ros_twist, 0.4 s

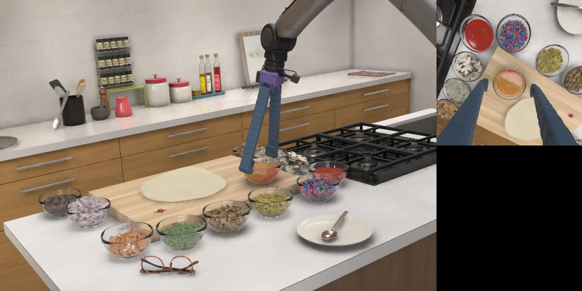R 930 -11 112, 20 9 -98, -42 91 0, 168. Camera -401 1040 602, 81 -54 -25, -57 -82 -7

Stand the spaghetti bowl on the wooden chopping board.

twist: {linear: {x: 0.000, y: 0.001, z: 0.191}, angular: {x: 0.00, y: 0.00, z: 0.00}}
gripper: {position: 0.175}
